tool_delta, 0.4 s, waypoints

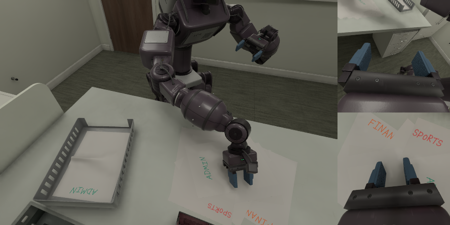R 232 574 234, 10 79 -60, -99 0 -16, 42. L 391 422 830, -77 30 -57, -63 -18 76, 94. Camera 1373, -1 72 69, 100 2 0

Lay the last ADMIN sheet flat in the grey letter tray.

R486500520499501502500 L501501500500500500500
